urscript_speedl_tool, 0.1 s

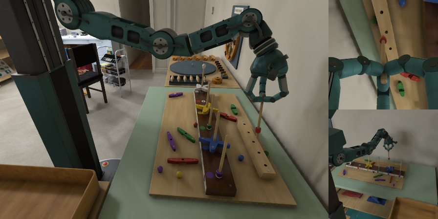R 314 275 508, 10 99 -3, -64 9 76, 3, tips 0 -9 135, 9 5 136, -9 5 136. Base. Camera 476, -1 51 86, 100 1 0

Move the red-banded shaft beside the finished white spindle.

speedl(in_tool([-0.069, 0.192, -0.011, -0.08, -0.01, -0.06]), a=5)
rq_move(255)
set_thumb([0.000, 0.000, 0.000])
set_index([0.000, 0.000, 0.000])
set_middle([0.000, 0.000, 0.000])
set_base([0.000, 0.000, 0.00])
